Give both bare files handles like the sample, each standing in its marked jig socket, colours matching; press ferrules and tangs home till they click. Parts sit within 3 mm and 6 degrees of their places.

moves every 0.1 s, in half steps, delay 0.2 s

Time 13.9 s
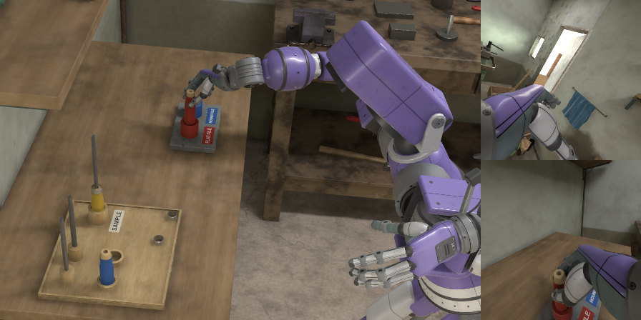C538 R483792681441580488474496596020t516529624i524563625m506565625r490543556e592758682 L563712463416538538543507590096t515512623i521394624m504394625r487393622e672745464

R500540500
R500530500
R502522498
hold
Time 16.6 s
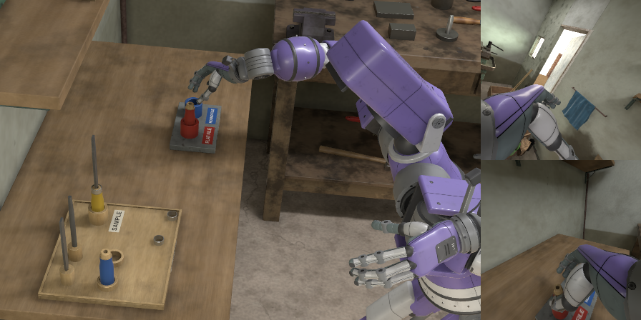C538 R488781677442580484468496595047t515516624i524578625m506577626r490540566e596750684 L563712463416538538543507590096t515512623i521394624m504394625r487393622e672745464

R471480397496478503500
R467492398496478501500
R465498398496478501500
R463502398496478503500
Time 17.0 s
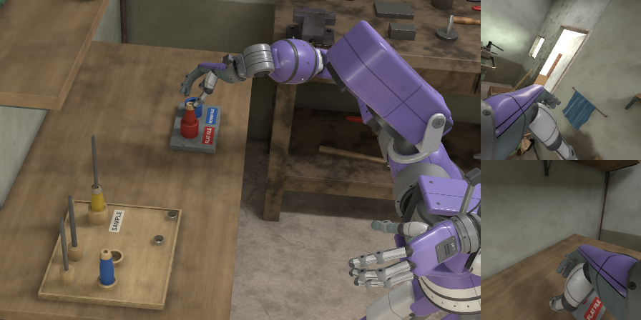C538 R484773655445579473453498588047t515516624i524578625m506577626r490540566e586760680 L563712463416538538543507590096t515512623i521394624m504394625r487393622e672745464

R463506398496478503500
R463508398496478503500
R463508398496480503500
R463508397496478503500
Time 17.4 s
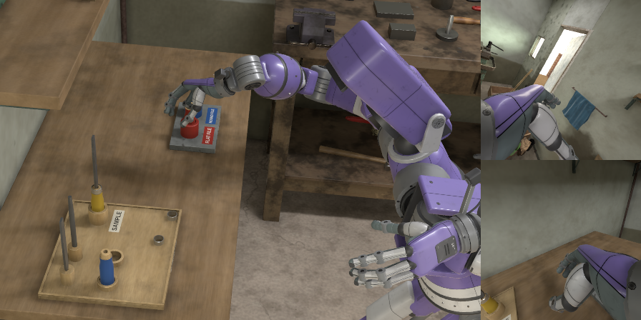C538 R476773632449577462439499579047t515516624i524578625m506577626r490540566e571769671 L563712463416538538543507590096t515512623i521394624m504394625r487393622e672745464

R463508397498478502500
R463508398498478502500
R463508397496478503500
R463510397496478501500
